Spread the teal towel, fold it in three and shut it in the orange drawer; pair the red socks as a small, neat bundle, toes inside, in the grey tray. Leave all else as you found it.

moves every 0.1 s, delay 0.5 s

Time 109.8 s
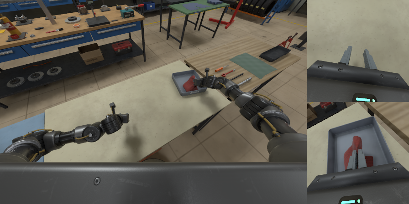C555 R586661414484564575598500520005e609597303 L447660330498577564600500503036e375616270 E500555

hold
hold
R500500500
hold
hold
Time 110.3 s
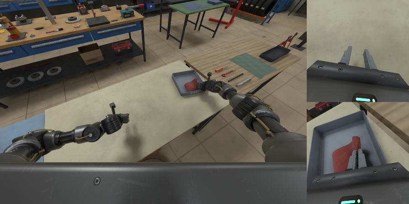C555 R594670415487563577599500516005e603600304 L447660330498577564600500503036e375615269 E500555

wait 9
R502500500500500500527
R503500501
R504500501
R504499501
R504497501
R504493501
R503482500
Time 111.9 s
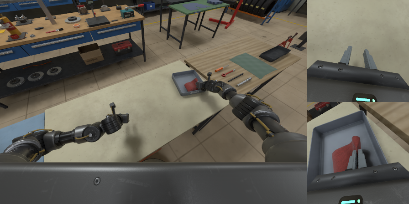C555 R594670415488563577599501515005e603600304 L447660330498577564600500503036e375615270 E500555

R501472498
R499466490
R496467479499498500500
R494472464499497500500e544492469
R492480453500496500500e544493463
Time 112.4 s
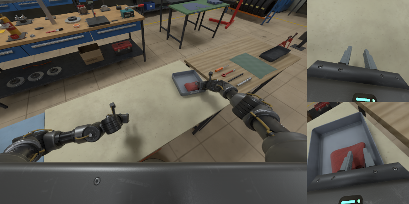C555 R596669416488563577599501515032e603599305 L447660330498577564600500503036e375615270 E500555

R491485446500496500500
R490486445500496500500
R490486445499496500500
R490487449499496501500
R494492468
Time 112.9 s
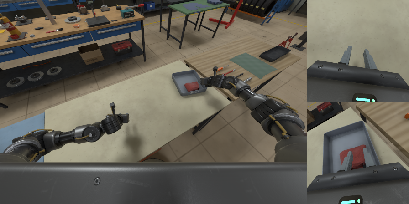C555 R595653408487563576599500517032e620595295 L447660330498577564600500503036e375616269 E500555

R497498487
R499501499500499500500
hold
hold
hold
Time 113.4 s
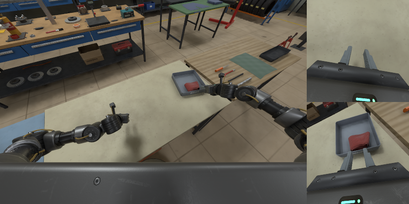C555 R591645381482564575597500523032e639590276 L447660330498577564600500503036e375616270 E500555

hold
hold
hold
hold
hold
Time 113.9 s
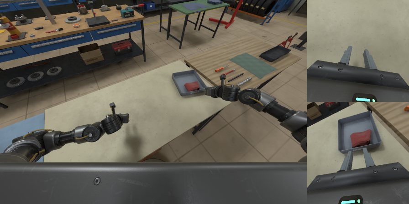C555 R590644377481564575597500524032e640590273 L447660330498577564600500503036e375616269 E500555

hold
hold
hold
hold
hold
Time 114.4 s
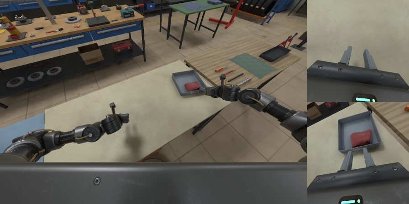C555 R590644377481564575597500524032e640590274 L447660330498577564600500503036e375616269 E500555

hold
hold
hold
hold
hold
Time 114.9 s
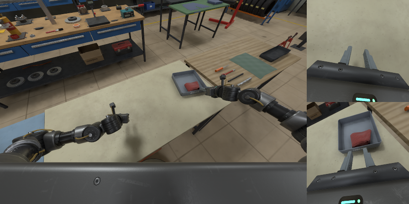C555 R590644377481564575597500524032e640590274 L447660330498577564600500503036e375616270 E500555

hold
hold
hold
hold
hold
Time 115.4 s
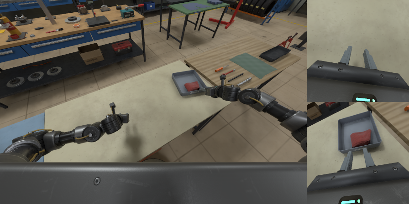C555 R590644377481564575597500524032e640590274 L447660330498577564600500503036e375616269 E500555

done
